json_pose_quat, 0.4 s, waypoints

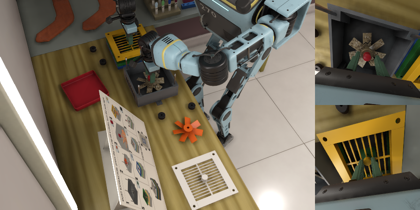R 362 -297 72, 0 -1 -100, -32 -95 1, 22. L 429 -65 65, 0 -1 -100, -32 -95 1, 43. Base. Camera 1068 720 1240, -39 -44 -81, -76 65 0
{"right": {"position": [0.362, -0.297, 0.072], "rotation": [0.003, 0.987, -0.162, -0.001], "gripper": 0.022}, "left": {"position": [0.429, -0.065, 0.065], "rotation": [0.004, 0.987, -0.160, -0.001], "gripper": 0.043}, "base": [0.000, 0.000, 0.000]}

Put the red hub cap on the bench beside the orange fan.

{"right": {"position": [0.362, -0.296, 0.054], "rotation": [0.003, 0.987, -0.162, 0.001], "gripper": 0.041}, "left": {"position": [0.429, -0.064, 0.062], "rotation": [0.007, 0.986, -0.164, 0.000], "gripper": 0.002}, "base": [0.000, 0.000, 0.001]}
